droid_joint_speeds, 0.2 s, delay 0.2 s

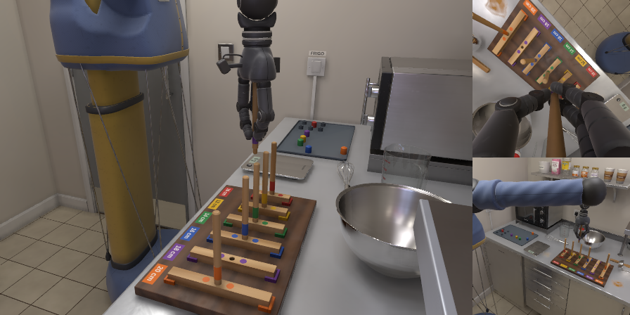R joints 120 74 -130 101 -77 4 -9, 652 -649 262, 2 -1 -100, -57 82 -2, 0, tips 0 -11 176, 15 7 178, -15 5 177. Torso joints 916. Base. Camera 808 -1372 498, -25 89 -38, 96 27 0

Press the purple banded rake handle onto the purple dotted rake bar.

[-0.09, 0.09, 0.05, -0.48, -0.01, 0.04, -0.54, 1.00, 0.000, 0.000, 0.000, 0.000, 0.000, 0.000, 0.000, 0.000, 0.000, 0.007, 0.000, 0.000, 0.00]
